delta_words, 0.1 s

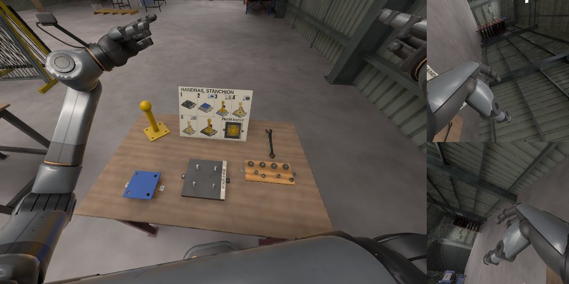R 390 68 393, -28 -17 95, 92 23 31, 51, tips 17 0 124, 27 90 125, 6 44 75, -13 40 67. L -166 87 470, 94 -33 6, 3 -11 -99, 51, tips 17 0 124, 27 -90 125, 6 -44 75, -13 -40 67. Base. Camera 1525, 0 77 64, 100 0 0

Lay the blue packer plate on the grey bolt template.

R left 25 down 35 away 11 tipaway 2 ccw 8 tipleft 12 close 1t500502499i500499499m500500501r500500500 L left 16 down 25 near 7 tipnear 8 ccw 1 tipright 13 close 1t500498499i500501499m500500500r500500500 B500500500
